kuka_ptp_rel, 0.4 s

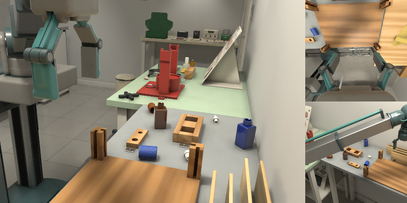R joints 47 108 213 247 0 -108 -47, 649 -640 247, 0 0 -100, 1 -100 0, 91. Torso joints 554. Camera 833 -936 345, -24 91 -33, 96 27 4

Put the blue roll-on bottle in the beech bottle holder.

PTP_REL {A1 -4.38, A2 -1.30, A3 -19.7, A4 -20.5, A5 7.40, A6 4.49, A7 -5.15}
GRIP(46.7)
